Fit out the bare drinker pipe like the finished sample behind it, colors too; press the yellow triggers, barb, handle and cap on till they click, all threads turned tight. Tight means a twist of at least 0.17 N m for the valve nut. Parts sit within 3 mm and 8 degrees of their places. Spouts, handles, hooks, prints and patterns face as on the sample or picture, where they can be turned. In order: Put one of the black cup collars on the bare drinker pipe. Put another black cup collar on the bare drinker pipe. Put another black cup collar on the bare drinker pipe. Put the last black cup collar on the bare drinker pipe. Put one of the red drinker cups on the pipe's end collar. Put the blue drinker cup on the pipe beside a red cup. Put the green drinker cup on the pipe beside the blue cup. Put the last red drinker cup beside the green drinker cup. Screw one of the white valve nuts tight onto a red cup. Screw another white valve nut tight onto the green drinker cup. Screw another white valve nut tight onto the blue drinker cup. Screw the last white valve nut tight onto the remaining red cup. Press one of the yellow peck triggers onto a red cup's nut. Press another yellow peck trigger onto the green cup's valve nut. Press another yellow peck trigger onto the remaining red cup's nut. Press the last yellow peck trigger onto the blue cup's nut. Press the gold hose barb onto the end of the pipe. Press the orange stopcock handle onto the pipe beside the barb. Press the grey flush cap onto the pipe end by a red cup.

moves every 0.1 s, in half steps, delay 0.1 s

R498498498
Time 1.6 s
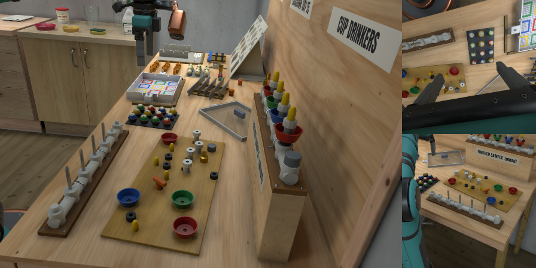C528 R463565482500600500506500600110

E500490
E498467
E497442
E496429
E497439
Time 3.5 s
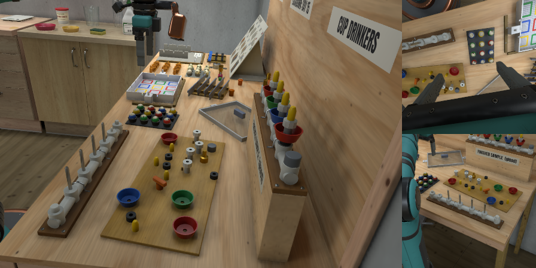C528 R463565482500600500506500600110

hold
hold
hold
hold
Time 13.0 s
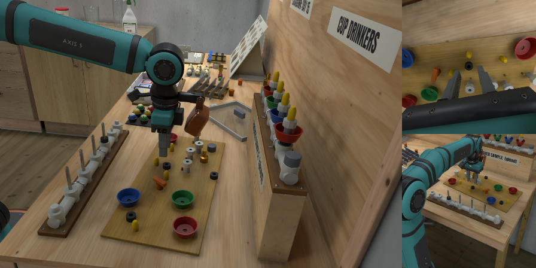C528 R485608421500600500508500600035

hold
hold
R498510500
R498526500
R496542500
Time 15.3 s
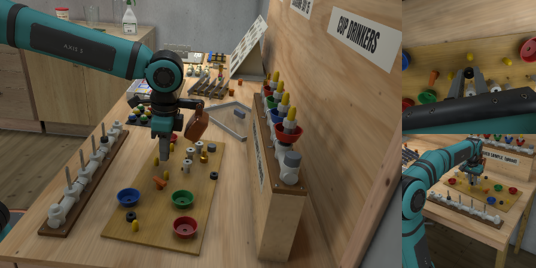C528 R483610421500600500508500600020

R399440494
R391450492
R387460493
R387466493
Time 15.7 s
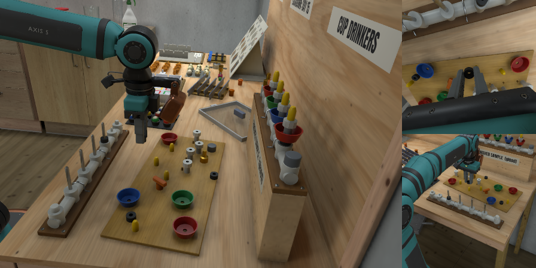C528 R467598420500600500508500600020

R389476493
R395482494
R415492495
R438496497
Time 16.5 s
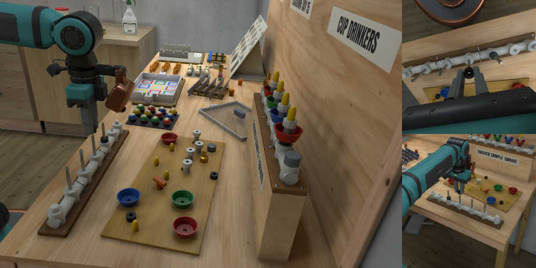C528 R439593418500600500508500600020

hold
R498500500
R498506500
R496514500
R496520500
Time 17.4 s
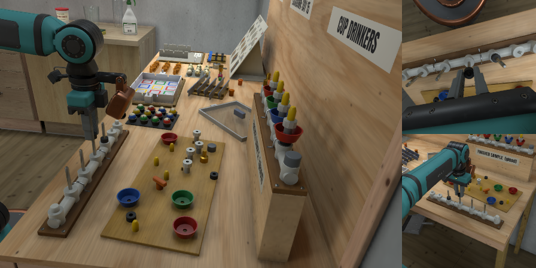C528 R438599418500600500508500600020

R498552500
R498542500
R498528500500500500512
R498514500
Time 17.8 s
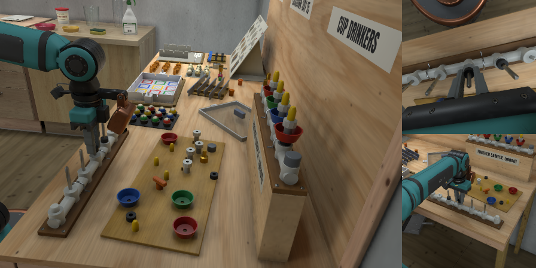C528 R438609418500600500508500600020

hold
hold
hold
hold
R506482500
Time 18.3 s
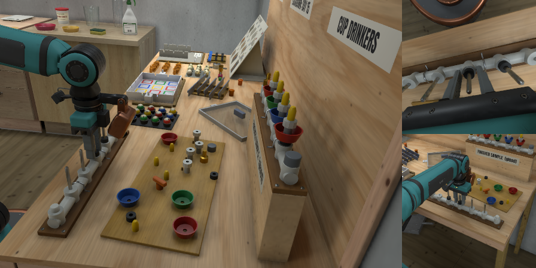C528 R438611418500600500508500600032

R520468498500502498500
R556464496500508498500
R590470493500518500500
R618480491500532500500
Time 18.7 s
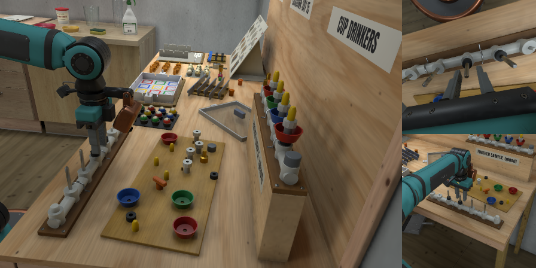C528 R445606418501600500511500599032

R628488490500546500503
R630496490500558500500
R630500490500566500500
R631504491499568498500
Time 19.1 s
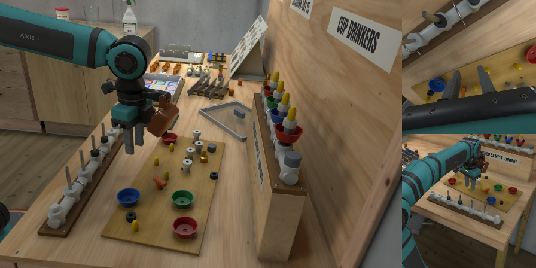C528 R468604416500600500540500592035

R630506491499568498500
R630510491499568498500
R630512491500568500500
R626512491501568499500
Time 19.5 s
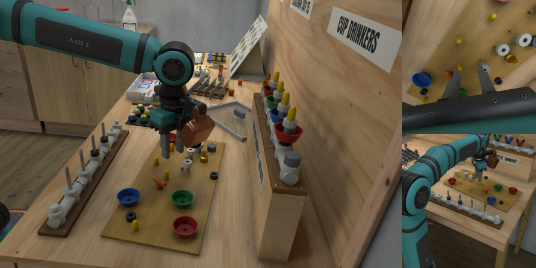C528 R493606414500600500575500566035

R619510491500564497500
R596508493499552497500
R571506496498538499500
R537502497500522500500
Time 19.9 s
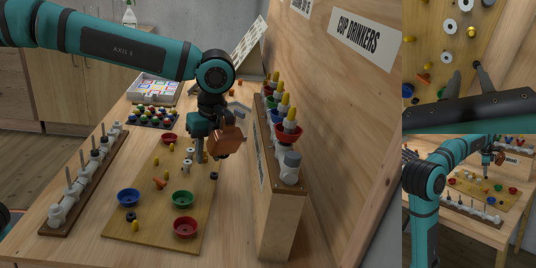C528 R514608413500600500594500533035

hold
hold
hold
hold
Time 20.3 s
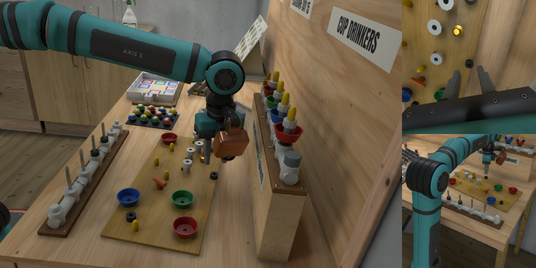C528 R517608413500600500596500526035

R500512500
R500526500
R500542500
R498548499
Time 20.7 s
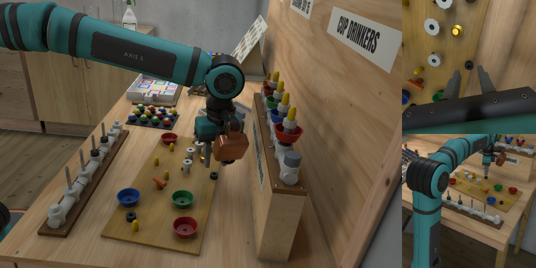C528 R517612413500600500596500527035

R498544499
R498534499
R498516501
R498506501
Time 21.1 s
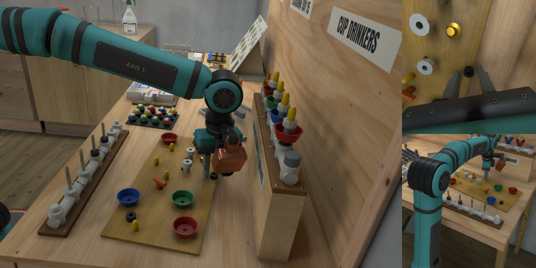C528 R517619413500600500596500527035

hold
R498498499500500500481
hold
hold
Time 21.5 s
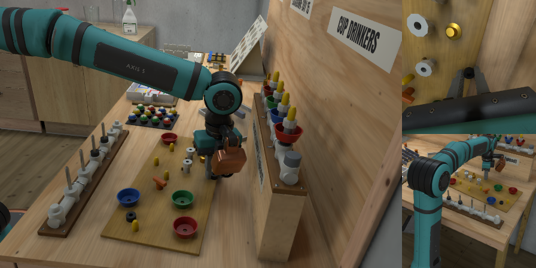C528 R517620413500600500596500527020

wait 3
R498478499
R492458498
R467436493501498498500
R437428489500494500500
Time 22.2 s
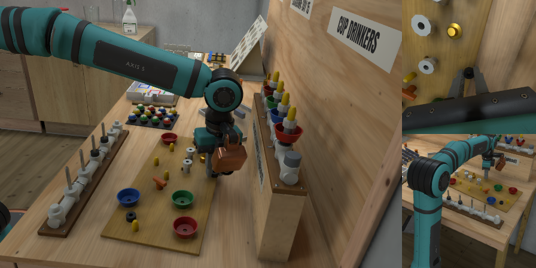C528 R517617413500600500596500527020

R407430482500490500500
R392442479500484500500
R383454478500480500500
R379460478500476500500
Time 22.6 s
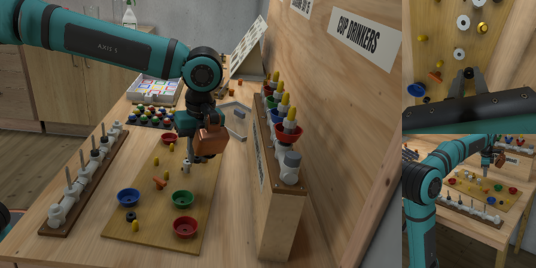C528 R503605410500600500595500532020

R377464479499474502500
R377468478499474502500
R376472481500474500500
R374474481500474500500
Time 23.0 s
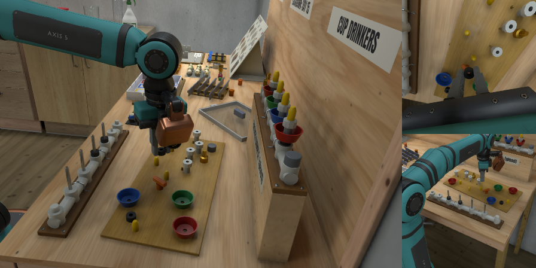C528 R480599406500600500588500547020

R372476481500474500500
R374480481499474502500
R377486484499476502500
R383490488499478502500
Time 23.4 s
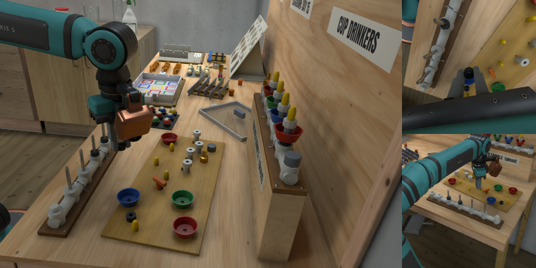C528 R457595402501600500579499561020

R406494494500482500500
R430496497500486500500
R462500500
hold
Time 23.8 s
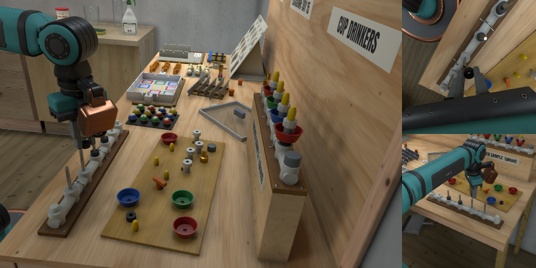C528 R439594401501600500571499570020

hold
hold
hold
R499506501
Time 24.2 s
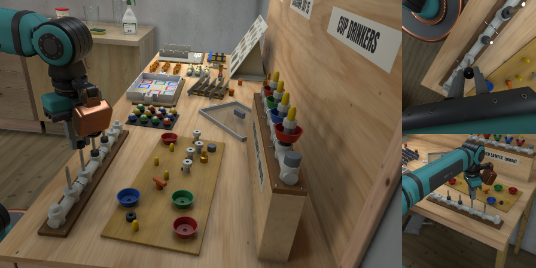C528 R437594401500600500570500571020

R499518501
R497532500500498500500
R497542500
R497556500
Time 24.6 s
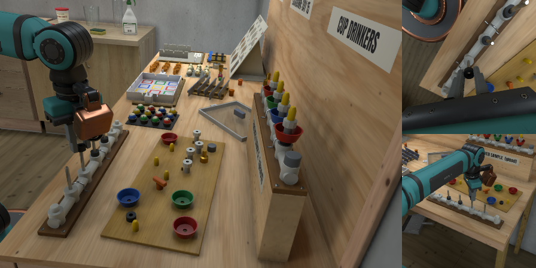C528 R437597401500600500570500571020

R499562501
R497556500
R497540500500500500512
R497520500
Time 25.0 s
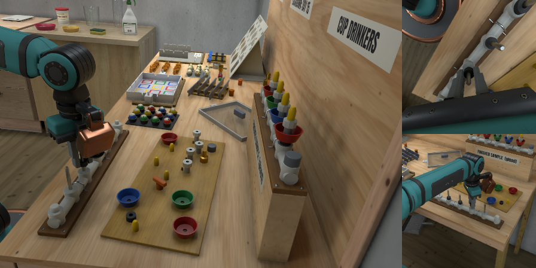C528 R437608401500600500570500572020

hold
hold
hold
hold
R500482500
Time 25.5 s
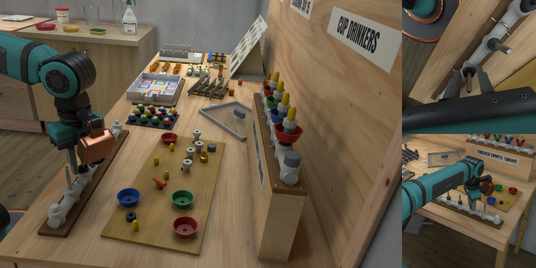C528 R437611401500600500570500572032

R504468496
R527462476
R552468455500496500503
R575484436500492500500
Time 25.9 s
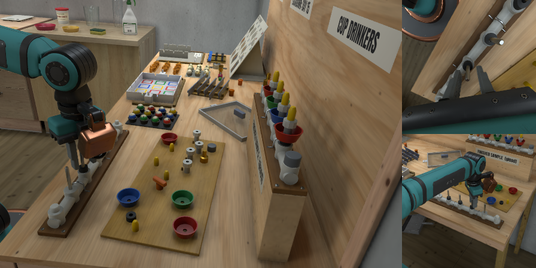C528 R440606399500600500570500572032

R584496428500488500500
R586506425499486499500
R585512424499486499500
R581514428499486498500
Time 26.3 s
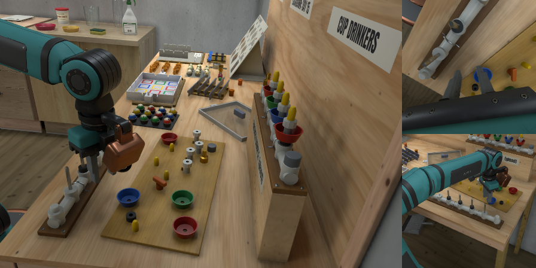C528 R456605385500600500564500577035

R575514434500486500500
R561512448500488500500
R543508463499492498500
R521504481
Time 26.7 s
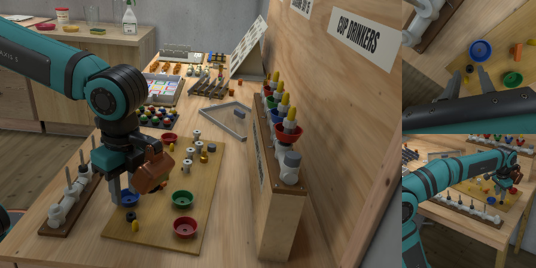C528 R469608374500600501557500582035

hold
hold
hold
hold
hold
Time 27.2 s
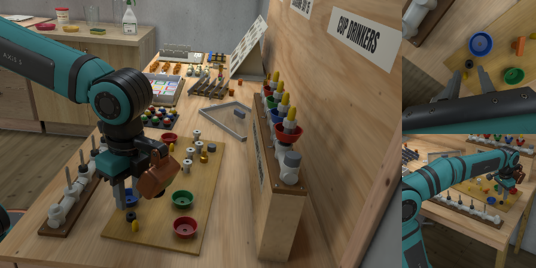C528 R471609372500600500557500582035

hold
R499498503
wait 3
R498510501
R497524499
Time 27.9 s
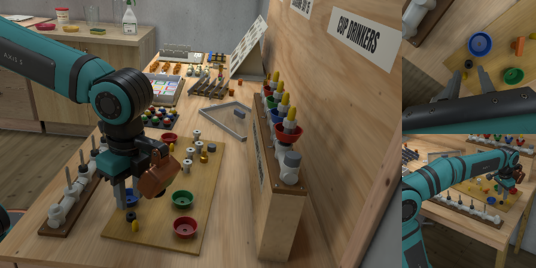C528 R471609372500600500557500582035

R499540498
R497548499
R498544501
R498532501
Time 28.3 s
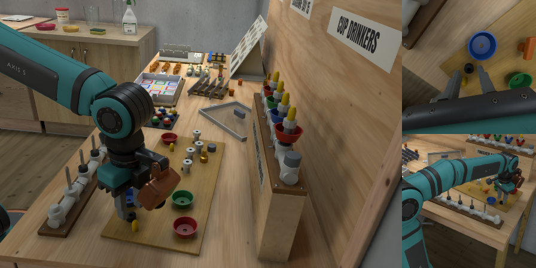C528 R471616372500600500557500582035

R498516501
hold
hold
R498498501500500500481
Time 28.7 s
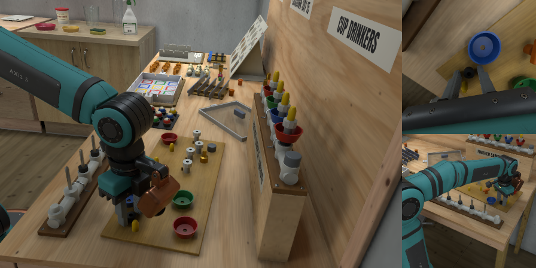C528 R471620372500600500557500582035

hold
hold
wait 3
R498478501
R496456501500498500500
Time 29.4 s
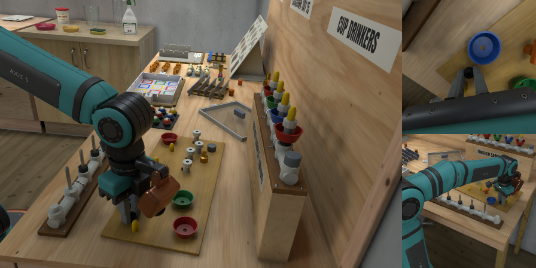C528 R471620372500600500557500582019

R483426504500494500500
R466408511500488500500
R441406520500476500500
R419420525500466500500
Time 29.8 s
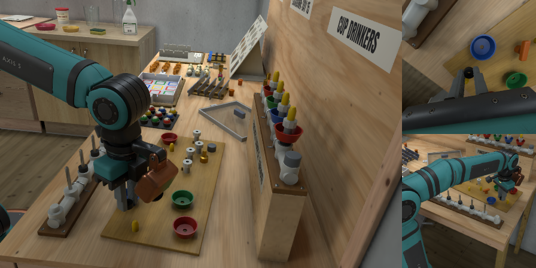C528 R469609373500600500554500584019

R404438530500458500500
R400452532500456500500
R398464532501456502500
R403474530501460502500
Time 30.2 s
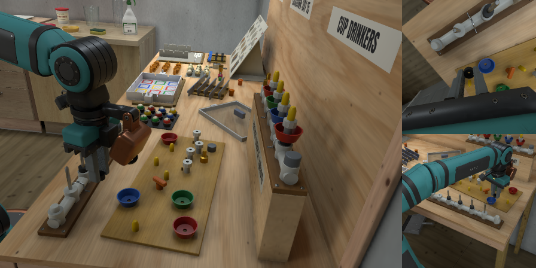C528 R453596378501600500532500595019

R418486525500468502500
R441494519500476500500
R467498511500486500500
hold
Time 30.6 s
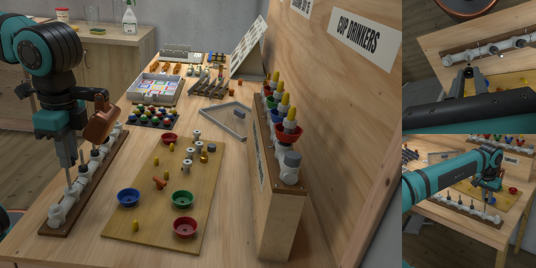C528 R438593383500600500510500599019

R496498500
hold
hold
hold
R496506500
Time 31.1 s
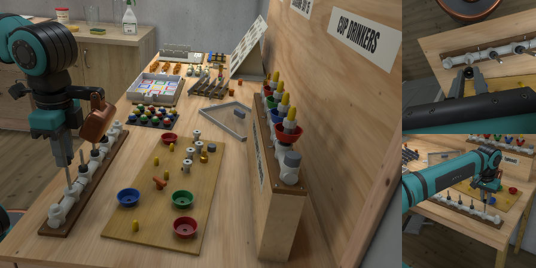C528 R436593383500600500508500600019

R496514500
R496522502
R498526502
R498536500
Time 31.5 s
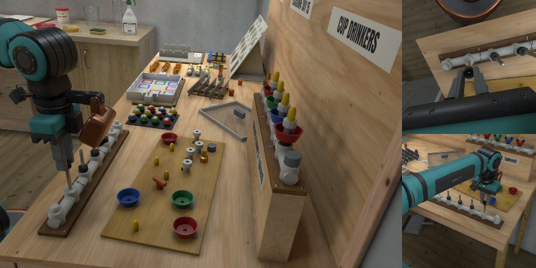C528 R436596383500600500508500600019

R498546500
R498554500
R498552500
R498542500
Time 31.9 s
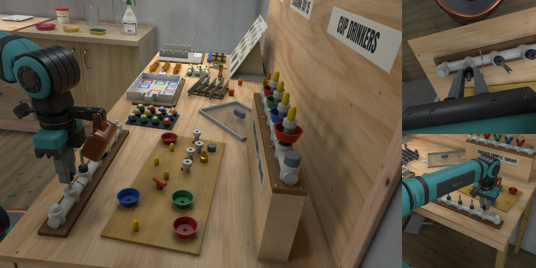C528 R436605383500600500508500600019

R498528500500500500513
R498516500
hold
hold
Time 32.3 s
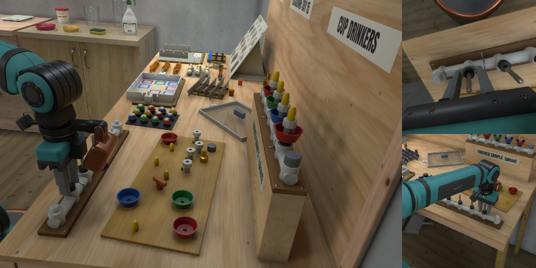C528 R436611383500600500508500600032

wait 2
R502484500
R512470499
R542464495
R571470487
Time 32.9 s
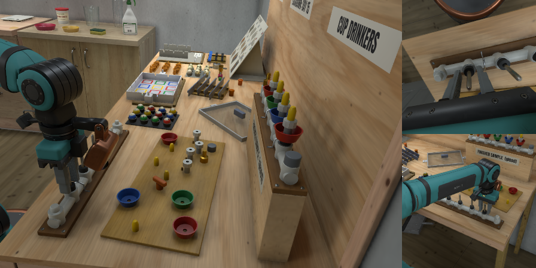C528 R437608383500600500508500600032

R597480479
R606488474500500500535
R610494470
R610498468
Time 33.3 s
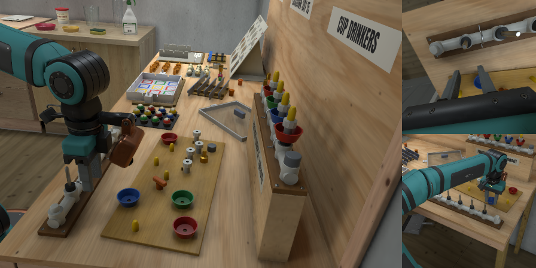C528 R452604380500600500508500600047

R610504466
R610506466
R610510466
R608510466
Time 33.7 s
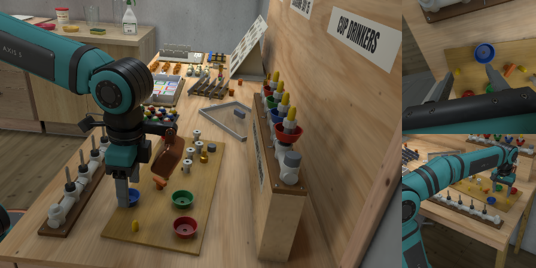C528 R473605374499600500508500600067

R604512466
R596512469
R576510476
R555506484
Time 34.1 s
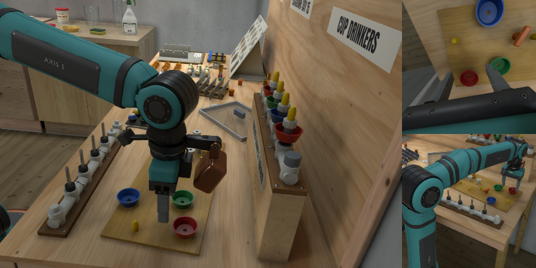C528 R493607367499600500507500600067

R528500494
hold
R500496502
hold
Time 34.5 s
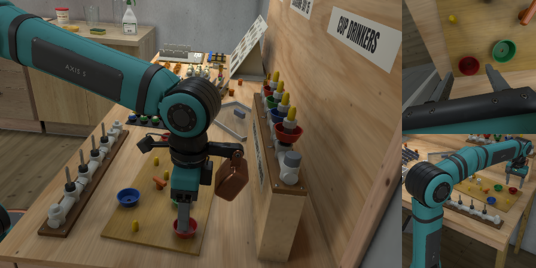C528 R500608365500600500507500600067

hold
R498510500
R498522500
R498536500
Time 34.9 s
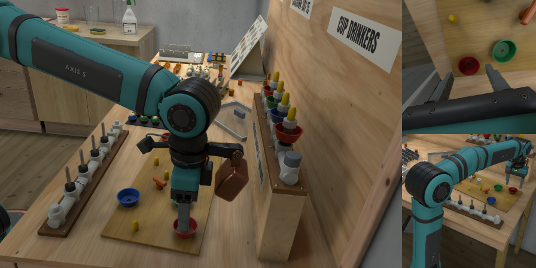C528 R500609365500600500507500600067

R500540502
R498536502
R498526502
R498512500
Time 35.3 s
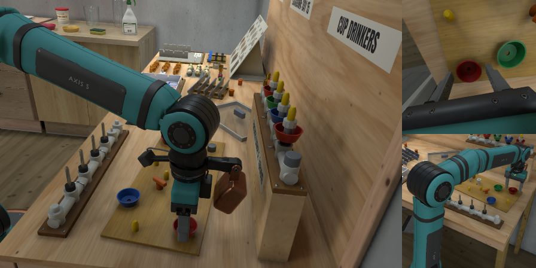C528 R501617365500600500507500600067

hold
hold
R498498502500500500482
hold
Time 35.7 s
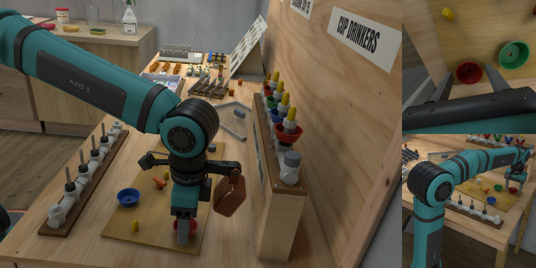C528 R501618365500600500507500600065

hold
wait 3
R498480502
R492458503
R471434510
